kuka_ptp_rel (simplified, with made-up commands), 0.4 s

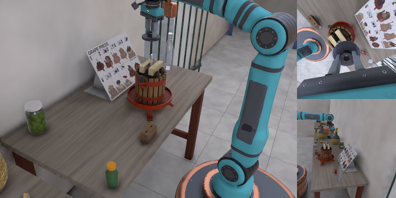R joints -4 -4 91 0 93 96, 615 35 379, 0 0 -100, 100 -4 0, 34. Camera -298 899 837, 61 -58 -55, -67 -74 4

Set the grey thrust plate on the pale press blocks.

PTP_REL {A1 -1.42, A2 -1.83, A3 5.99, A4 -0.06, A5 -4.12, A6 0.05}
GRIP(0.0)
